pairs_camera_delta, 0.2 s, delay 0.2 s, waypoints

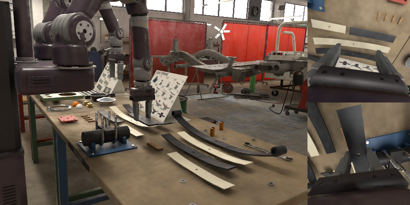R -48 60 1124, -1 98 21, -87 9 -48, 45. L -203 -142 1449, -3 98 20, -52 -18 83, 94. Base. Camera 425, 2 -98 -20

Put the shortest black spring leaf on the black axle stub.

R: position x=-92 y=-45 z=-1 rotation rx=-0.3 ry=+0.6 rz=+0.5 grip=-10 | L: position x=+1 y=+0 z=+0 rotation rx=+0.4 ry=+0.1 rz=-0.4 | base forward=+0 left=+0 turn_left=+0.0
